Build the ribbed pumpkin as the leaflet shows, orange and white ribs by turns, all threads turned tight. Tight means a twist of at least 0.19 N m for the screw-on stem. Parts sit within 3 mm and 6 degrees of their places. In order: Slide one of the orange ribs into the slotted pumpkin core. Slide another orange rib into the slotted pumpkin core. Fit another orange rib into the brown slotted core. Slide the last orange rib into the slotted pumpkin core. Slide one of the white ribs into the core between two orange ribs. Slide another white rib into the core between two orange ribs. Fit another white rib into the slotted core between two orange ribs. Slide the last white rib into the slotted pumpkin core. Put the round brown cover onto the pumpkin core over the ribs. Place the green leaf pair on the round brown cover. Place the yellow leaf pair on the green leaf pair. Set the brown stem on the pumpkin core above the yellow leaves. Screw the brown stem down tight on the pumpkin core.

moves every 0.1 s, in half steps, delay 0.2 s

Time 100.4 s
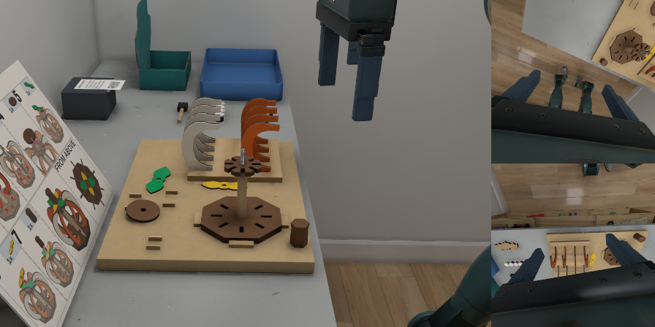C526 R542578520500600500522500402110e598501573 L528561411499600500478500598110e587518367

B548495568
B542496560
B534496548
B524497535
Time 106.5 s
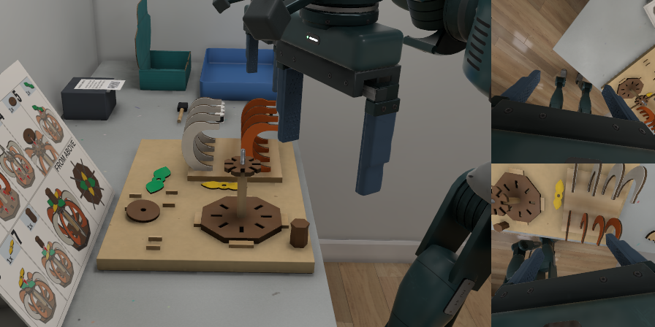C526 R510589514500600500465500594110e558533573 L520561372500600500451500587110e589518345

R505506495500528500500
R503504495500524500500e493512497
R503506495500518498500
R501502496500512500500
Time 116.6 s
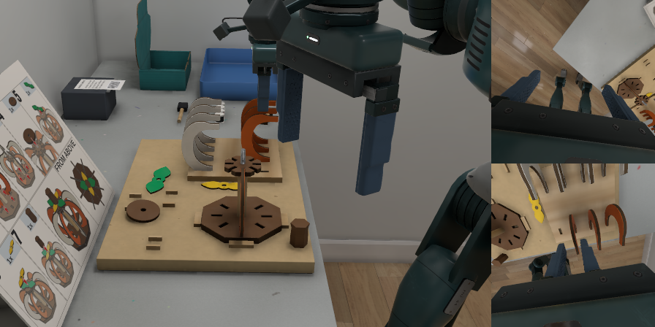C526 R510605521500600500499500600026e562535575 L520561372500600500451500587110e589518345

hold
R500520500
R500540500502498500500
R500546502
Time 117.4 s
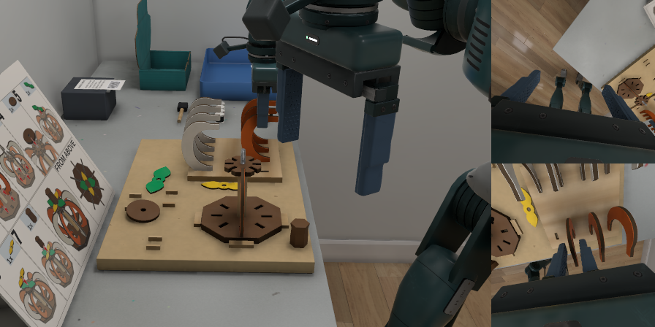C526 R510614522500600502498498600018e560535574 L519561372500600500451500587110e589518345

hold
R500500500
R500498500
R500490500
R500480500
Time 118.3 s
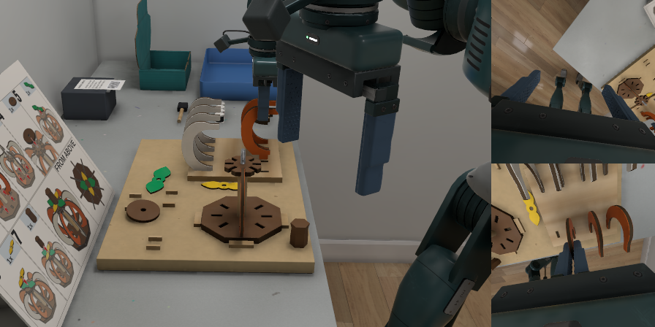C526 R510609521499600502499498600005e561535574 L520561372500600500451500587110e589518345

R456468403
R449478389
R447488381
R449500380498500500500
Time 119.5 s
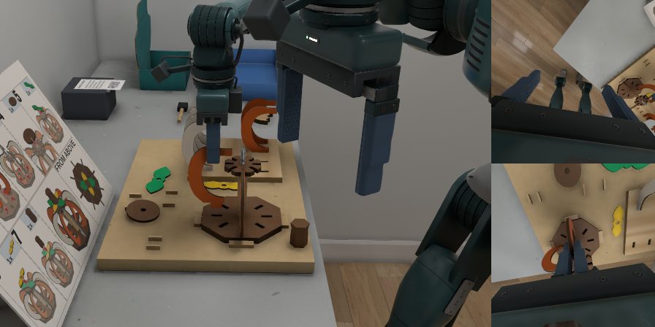C526 R489609467500600500498500600005e514556539 L519561372500600500451500587110e589519345

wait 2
R500500500
hold
R500502500500502500500
R500506500502502502500
R500508500502502502500
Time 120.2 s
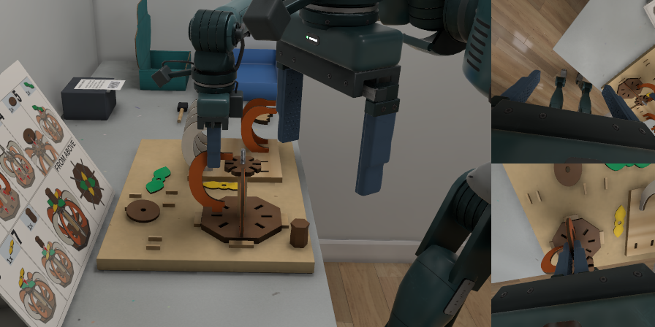C526 R490610467500600500498500600005e514556539 L520562372500600500451500587110e589519345

R502508500
R502510500
R500512500
R500514500
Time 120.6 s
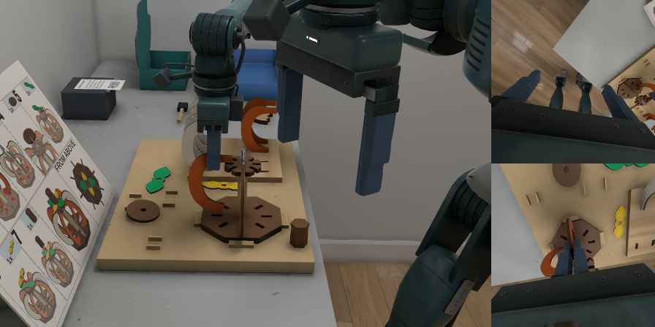C526 R490612467499600501499499600005e514557539 L519562372500600500451500587110e589519345

R500518500
R500514500
R500506500
R500504500
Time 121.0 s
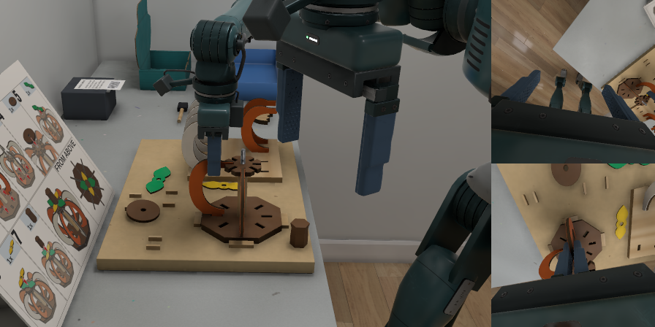C526 R490615467499600501499499600005e514557539 L519562372500600500451500587110e589519345

hold
hold
R500504500500500500521
hold
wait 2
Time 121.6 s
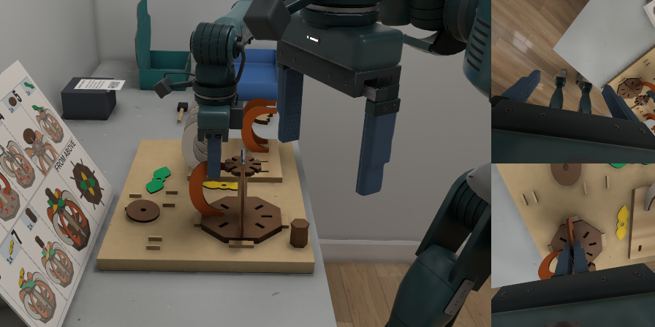C526 R490615467499600501499499600007e514558539 L520561372500600500451500587110e589519345

hold
hold
R500492500
R500478500
R501460504
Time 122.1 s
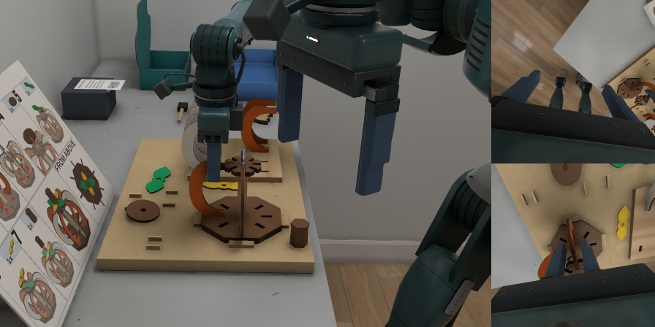C526 R490616467499600501499499600026e514558539 L520561372500600500451500587110e589519345

R505446513
R512444536
R521450567
R532464595
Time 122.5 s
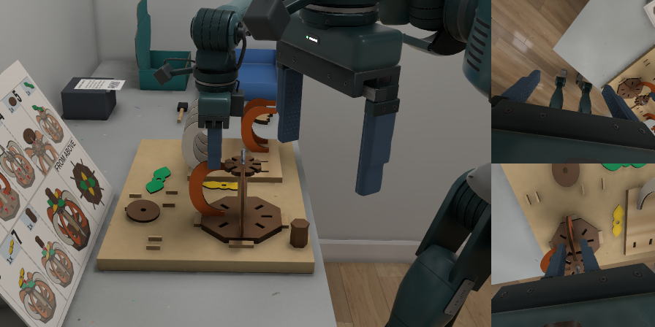C526 R490608468499600501499499600026e514555540 L519562372500600500451500587110e589519345

R536476615
R538488623500500498500
R538496625
R540504624
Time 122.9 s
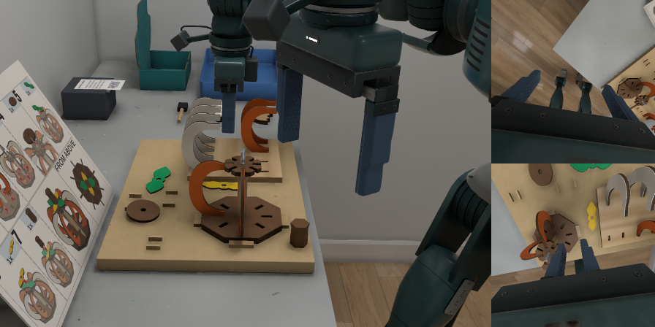C526 R496600487499600501499499600026e526549556 L519562372500600500451500587110e589519345

R540512622500498498500
R537518619e623456546
R535524611e611462531
R528522588500500500500e584474516
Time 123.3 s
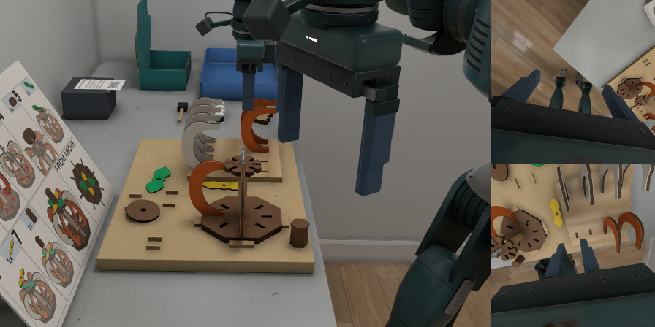C526 R504600513500600500499500600026e551539571 L520561372500600500451500587110e589519345

R517518560
R507512531
hold
hold
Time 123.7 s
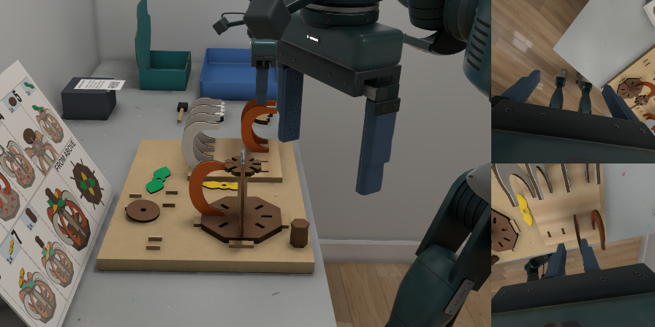C526 R510604531500600500498500600026e569533576 L520561372500600500451500587110e589518345

R500500500
hold
hold
R500520502
R502540502500502500500
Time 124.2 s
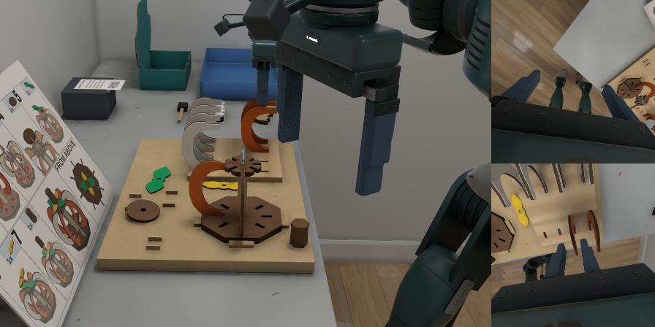C526 R510605533500600500498500600026e570532576 L520562372500600500451500587110e589518345

R502548502
R500538502500500502474
R500522500
R502508500500500500500
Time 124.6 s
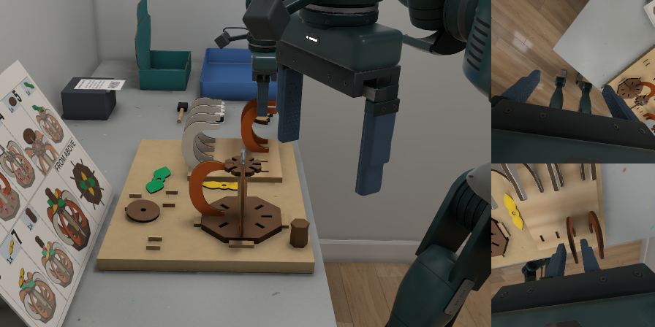C526 R510613533500600500499500600026e569532575 L519562372500600500451500587110e589518345

hold
hold
hold
R500498500
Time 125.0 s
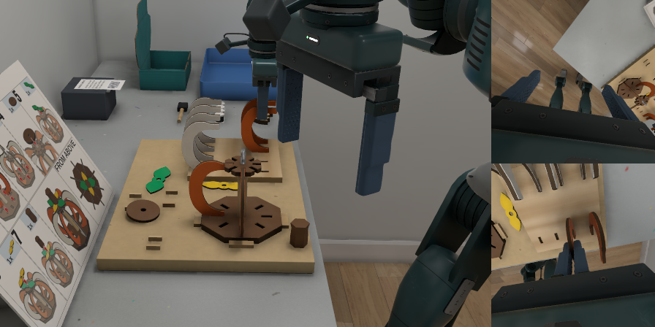C526 R511615533500600501499499600006e568532575 L520561372500600500451500587110e589518345

R500490500
R500480500
R501464496502494500500
R501454487502480500500
R503454467500448500500e494508499
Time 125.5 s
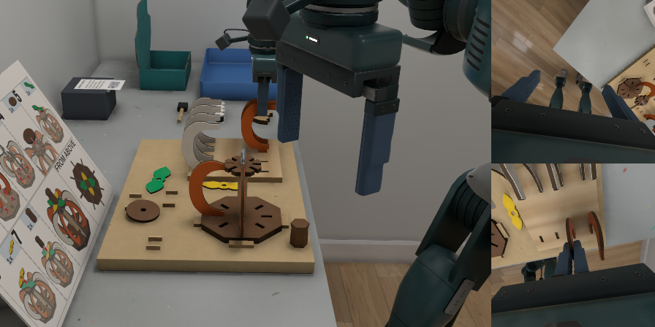C526 R511612533500600501499499600005e569532575 L519561372500600500451500587110e589518345

R504462446500416500500e480516500
R505472431500392500500e463520498
R507480423500384500500e447522491
R508486418500380500500
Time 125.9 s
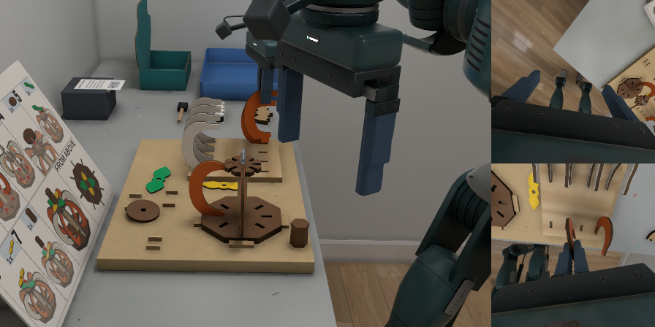C526 R511603525499600501456499590005e567533575 L520561372500600500451500587110e589519345

R509490420500380500500
R509494420500380500500
R508498418500380500500
R508502418500380500500
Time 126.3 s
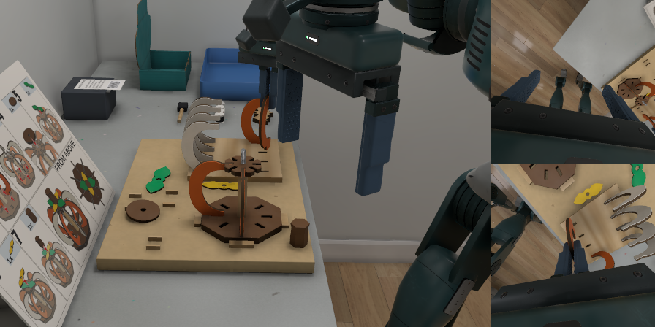C526 R513600508499600500403499525005e555538573 L520562372500600500451500587110e589518345

R506504419500382500500
R507508421500382500500
R505512421500380500500
R503518420500382500500e426532435
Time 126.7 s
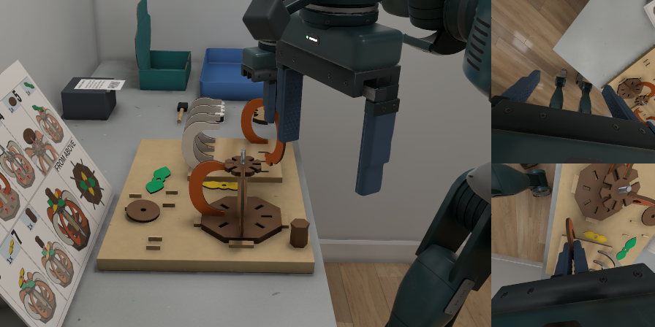C526 R514600491500600500418500443005e538544565 L520561372500600500451500587110e589518345

R501522420500390500500
R496528427500418500500
R495534440498448500500
R494530464498476500500
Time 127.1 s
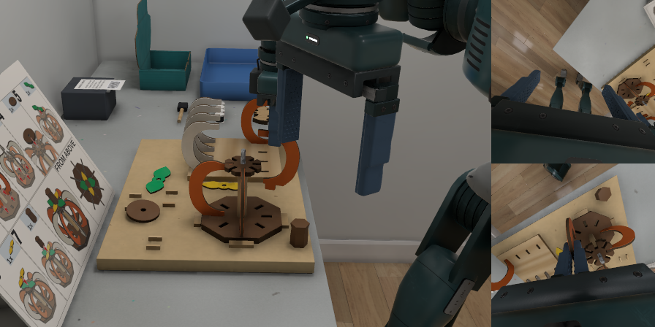C526 R515604474500600500485500401005e522551551 L519562372500600500451500587110e589518345

R497524484
R497512497
hold
hold
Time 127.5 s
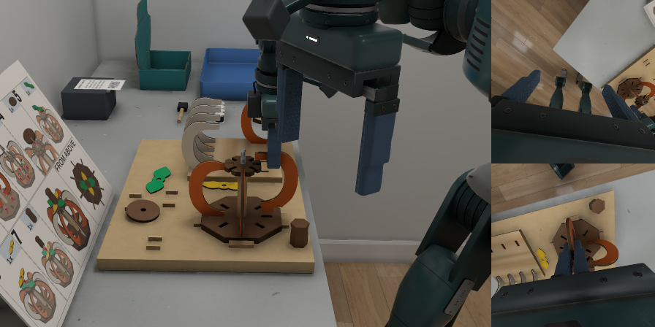C526 R514610468500600500501500400005e517556543 L520561372500600500451500587110e589518345

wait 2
R498502500
R496506499502498500500
R498508500
R500508500
R500510500
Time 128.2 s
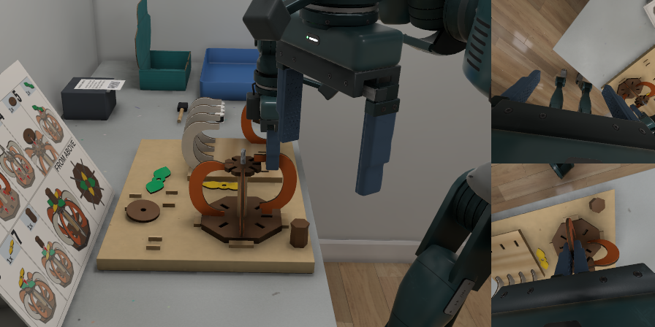C526 R513611468500600500501500400005e517556543 L520561372500600500451500587110e589518345

R500514500
R500516500
R500516500
R500510500
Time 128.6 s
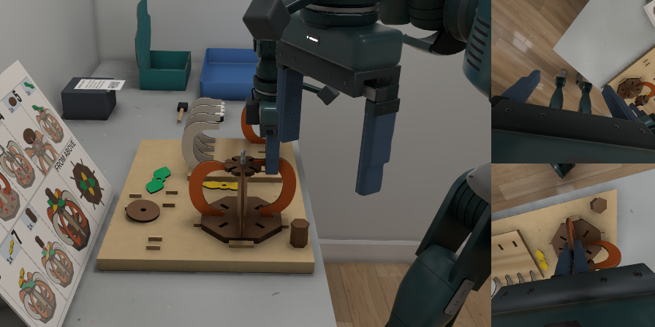C526 R513613468501600501501501400005e517557543 L520561372500600500451500587110e589518345

hold
hold
R500502500500500500520
hold
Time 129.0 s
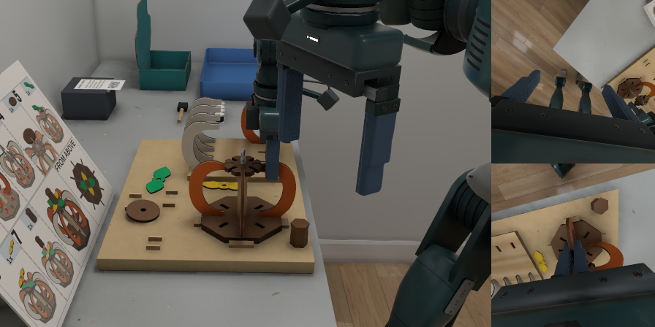C526 R513615468500600501501501400005e517557543 L520561372500600500451500587110e589518345

hold
hold
hold
hold
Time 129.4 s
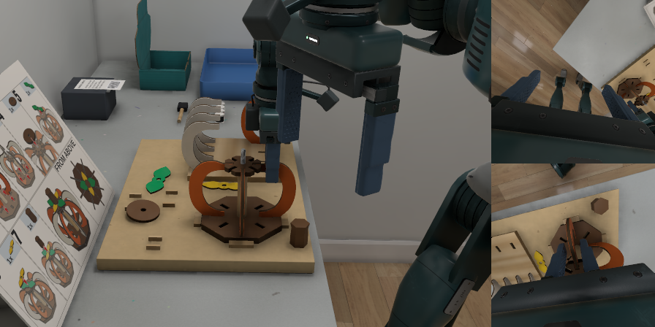C526 R513615468501600501501501400025e517558543 L520562372500600500451500587110e589519345

R500494500
R500480500
R499462504
R498448511
R499446533
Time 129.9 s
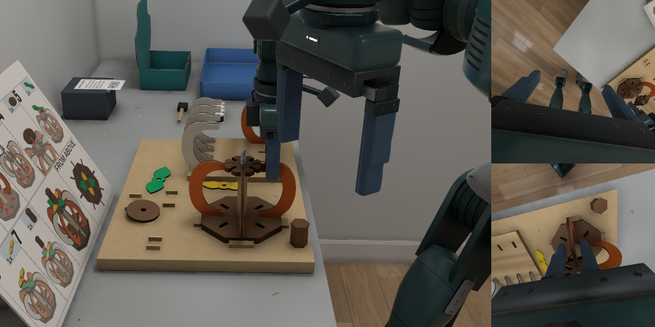C526 R513611468500600500501500400025e517556543 L519562372500600500451500587110e589518345

R497454562
R498464591
R496474610
R496484620500500500500
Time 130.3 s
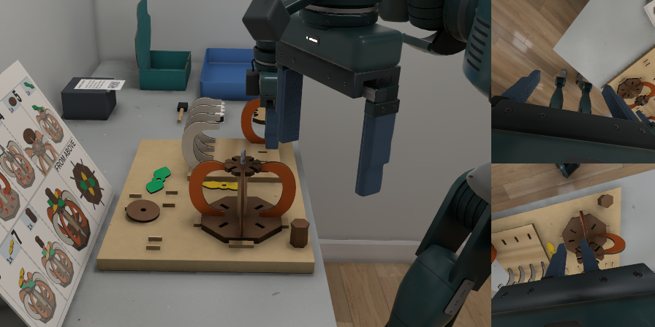C526 R513602477500600500501500400025e521552550 L519562372500600500451500587110e589518345

R494492622
R494498622500500500500
R494504622e620460549
R494508622e610466533
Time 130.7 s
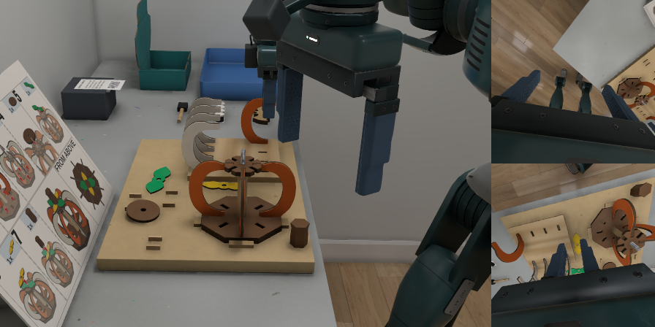C526 R512599502500600500501500400025e543542568 L520561372500600500451500587110e589519345

R492512621e597470521
R493518616500500500500e583474512
R493522608e570484509
R495522587500500502500
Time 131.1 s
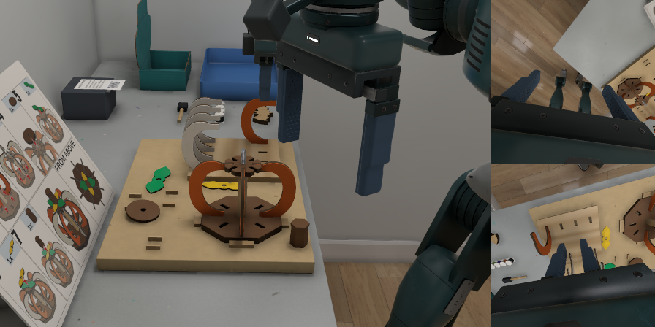C526 R511601527500600500501500400025e566534575 L520562372500600500451500587110e589519345

R497516558
R499510531
R499504513
hold
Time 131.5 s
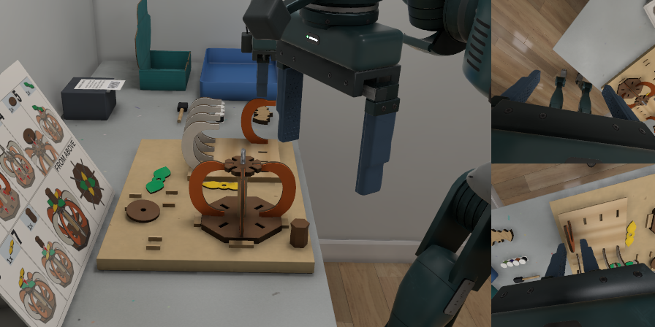C526 R510605544500600500501500400025e576532576 L520561372500600500451500587110e589519345

hold
hold
R500522500
R502542500
R502548500502500498500
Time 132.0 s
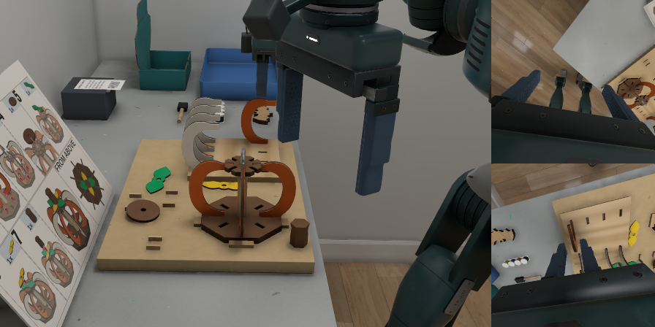C526 R510605544500600500501500400025e577531576 L520561372500600500451500587110e589519345

R500538500502500500475
R500522500
hold
hold
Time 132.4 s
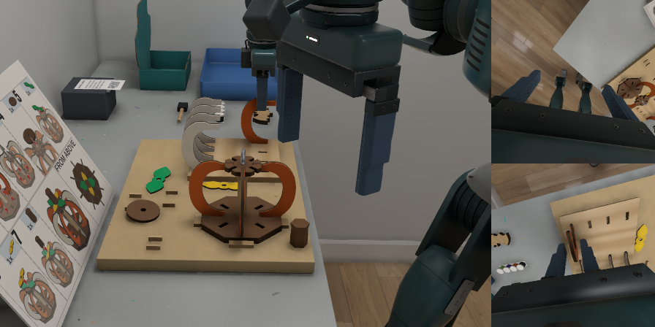C526 R510614544501600501502501400025e574532576 L519562372500600500451500587110e589519345

hold
hold
hold
R500492500
R500482500
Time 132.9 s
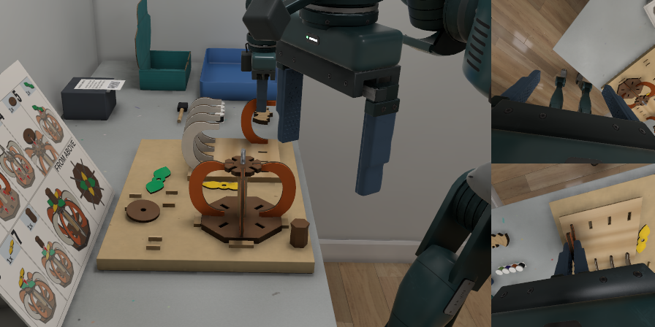C526 R511615545500600501502501400005e573532576 L520561372500600500451500587110e589519345

R500466498500502500500
R498454490500508498500e509504502
R495452466500528498500e492510502
R492458438500550500500
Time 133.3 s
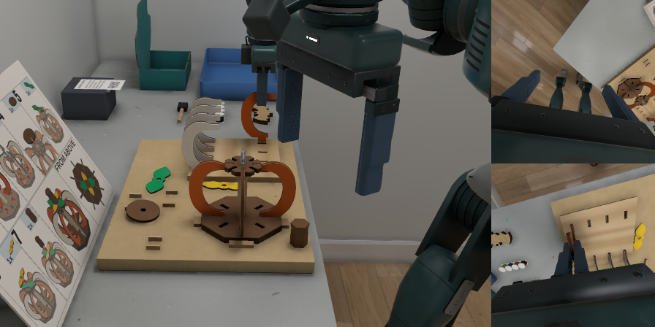C526 R510610544500600501500501400005e574531576 L519561372500600500451500587110e589519345

R488468410500570500500
R484476391500582498500
R482486383498588498500
R482494381498590500500
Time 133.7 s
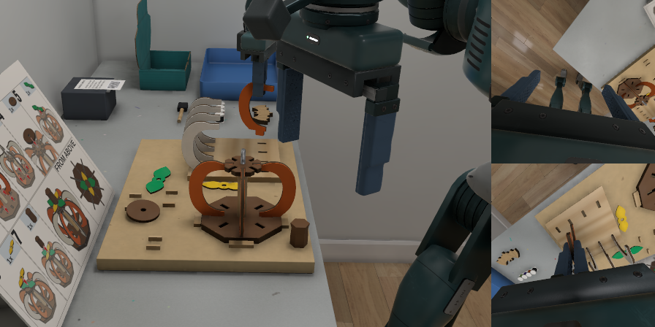C526 R508601530501600501462501407005e569533576 L520561372500600500451500587110e589518345

R484504381500592500500
R484512381500592500500
R482522383500588500500
R483528389498582500500
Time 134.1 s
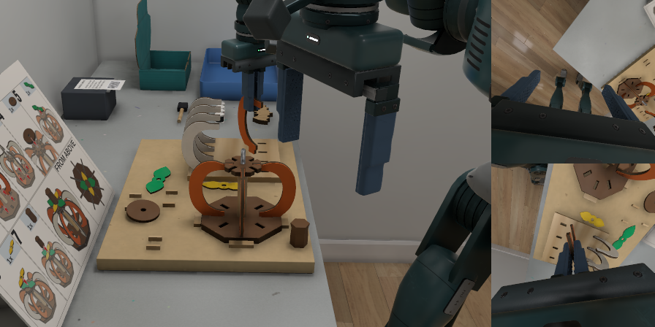C526 R504601505501600500414501449005e547540570 L520561372500600500451500587110e589518345

R489530406498560500500e424536435
R493530430500534502500
R495526458500514502500
R500522482
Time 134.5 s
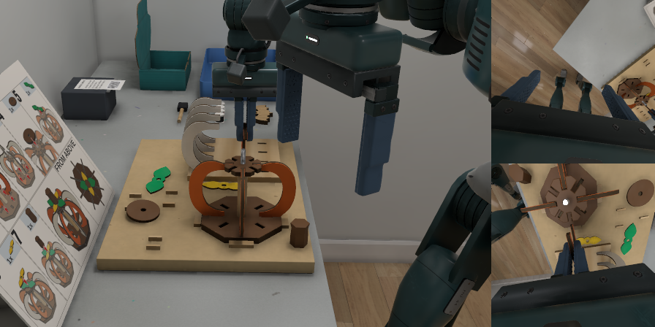C526 R502607483501600500400501496005e527550556 L519561372500600500451500587110e589518345

R499512496
hold
hold
hold
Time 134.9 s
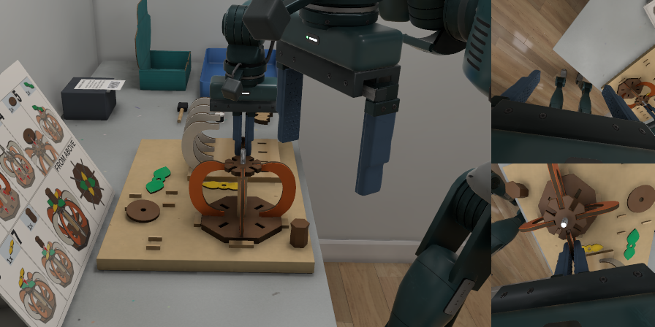C526 R501610479500600500400500499005e523552552 L520561372500600500451500587110e589518345

hold
R502504502
R502506502
R500508502
R498510500
R500514500
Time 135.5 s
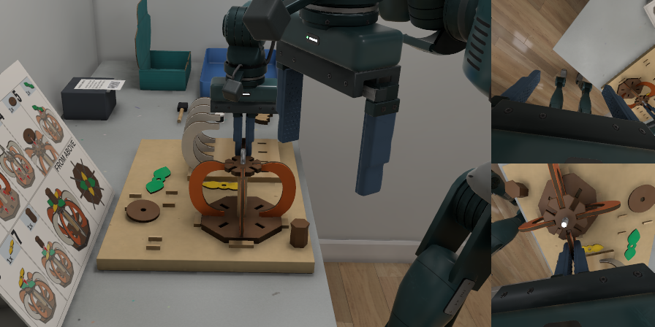C526 R501611479500600500400500499005e523553552 L520561372500600500451500587110e589518345

R500516500
R500516500
R500510500
hold
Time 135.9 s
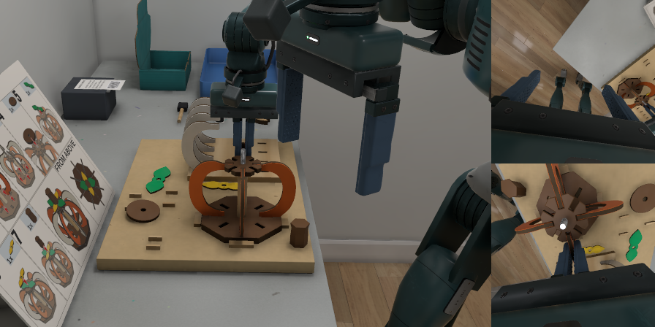C526 R501614480500600500400500499005e523553552 L520561372500600500451500587110e589518345

R500500500
hold
R500500500500500500521
hold
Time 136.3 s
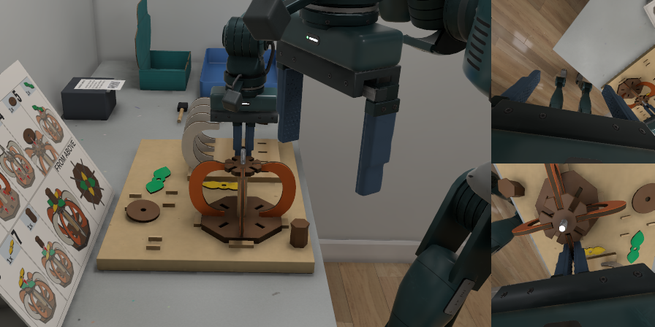C526 R501615480500600500400500499005e523553552 L520561372500600500451500587110e589518345

hold
hold
R500498500
R500484500
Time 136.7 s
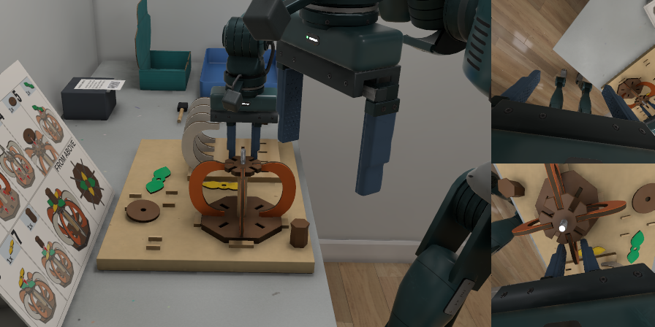C526 R501615480500600500400500499026e523553552 L520561372500600500451500587110e589518345

R498468502500504500500
R490452512500528500500
R482442529500554500500
R468444550500586500500
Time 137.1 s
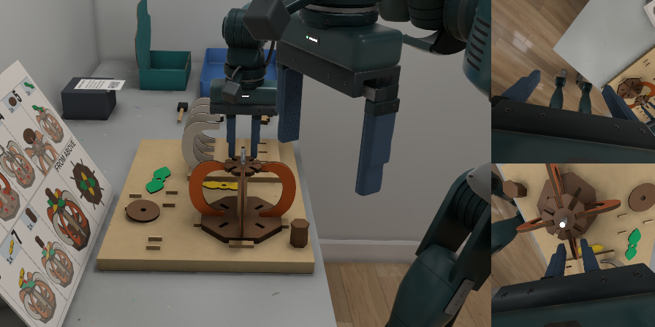C526 R501611480500600500400500502026e523553552 L520561372500600500451500587110e589518345

R458456569500610498500
R450474579500622498500
R446492582500622500500
R448512581500616500500
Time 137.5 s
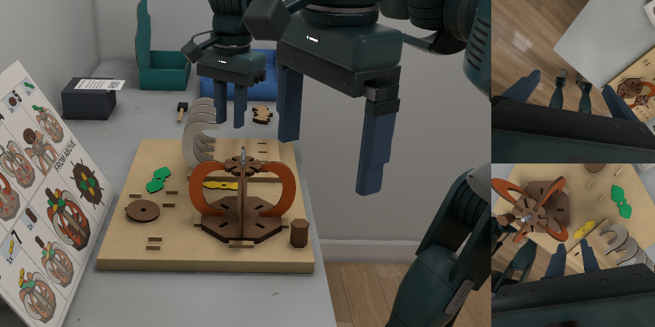C526 R493600494500600500430500571026e530547559 L520561372500600500451500587110e589518345

R453524574500602500500
R465528555500568500500
R477522534500534500500
R489512515500512500500
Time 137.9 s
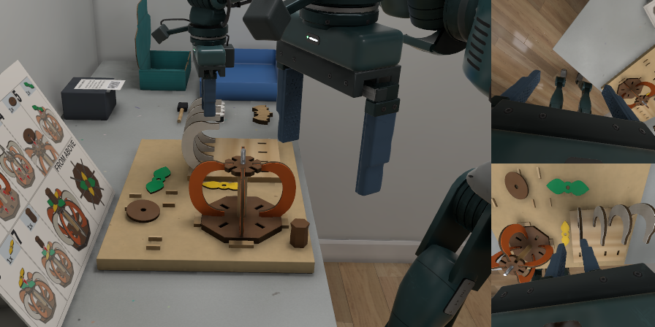C526 R484603508500600500489500599026e535546563 L520561372500600500451500587110e589518345

R497504505500504502500
hold
hold
R502522498
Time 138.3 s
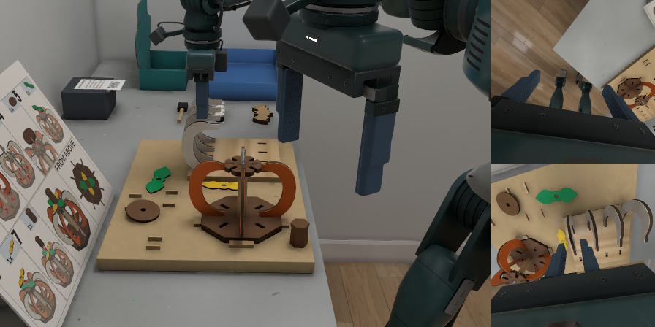C526 R482605511500600500499500600026e536545564 L520562372500600500451500587110e589518345

R502542498502498500500
R502550498
R500540498502500500474
R500524498
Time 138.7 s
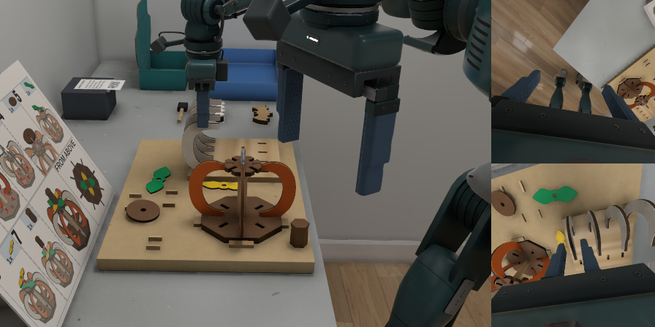C526 R482611510500600501498499600026e536546563 L520561372500600500451500587110e589518345

hold
hold
hold
hold
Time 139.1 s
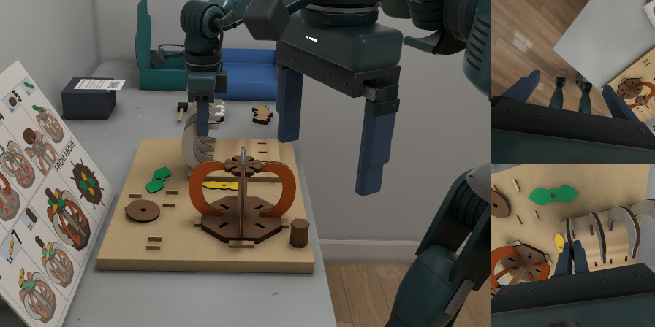C526 R482615510500600501498499600006e535547563 L519561372500600500451500587110e589518345

R500498500
R500490500
R500480500
R498466498500498500500
R492456492500496500500
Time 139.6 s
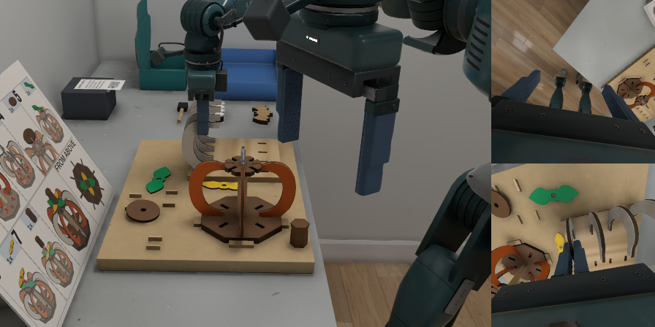C526 R482614510500600501498499600005e535547563 L519562372500600500451500587110e589518345

R471458472500488500500
R450466450500478500500
R436472424500470500500e428520434
R436476408500466500500
